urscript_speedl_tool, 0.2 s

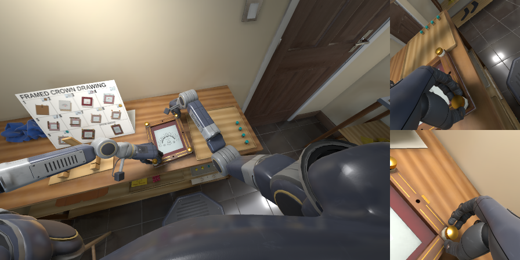R -110 611 501, -1 100 0, -61 0 79, 26, tips 15 27 124, 24 68 125, 7 67 125, -10 40 64, -22 40 59. L -197 613 212, 0 100 0, -94 0 -33, 17, tips 16 -31 124, 24 -64 126, 6 -63 124, -10 -43 56, -22 -41 51. Base. Head -13 57. Camera 1467, 0 84 54, 100 0 0

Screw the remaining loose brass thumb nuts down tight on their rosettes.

speedl(in_tool([0.002, 0.001, -0.001, -0.01, -0.02, -0.91]), a=5) # right
rq_move(187) # right
set_thumb([0.000, 0.000, 0.000]) # right
set_index([0.000, 0.000, 0.000]) # right
set_middle([0.000, 0.000, 0.000]) # right
set_ring([0.000, 0.000, 0.007]) # right
set_little([0.004, 0.000, 0.005]) # right
speedl(in_tool([-0.002, 0.001, 0.001, 0.02, 0.00, 0.89]), a=5) # left
rq_move(248) # left
set_thumb([0.000, 0.000, 0.000]) # left
set_index([0.000, 0.000, 0.000]) # left
set_middle([0.000, 0.000, 0.000]) # left
set_ring([0.000, 0.000, 0.000]) # left
set_little([0.000, 0.000, 0.000]) # left
set_base([0.000, 0.000, 0.00])
set_head([0.00, 0.00])
